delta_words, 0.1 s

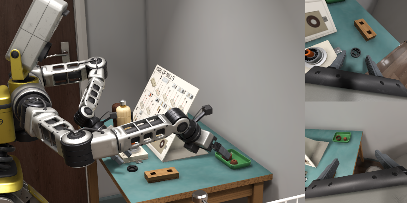R 171 621 1397, 55 66 51, 68 0 -73, 110. L -119 728 1587, 69 67 -28, -39 0 -92, 60. Base. Camera 773, -1 31 95, 100 2 0

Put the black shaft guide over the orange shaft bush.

R right 0 tipaway 0 L right 8 down 7 near 3 tipaway 0 B500500500
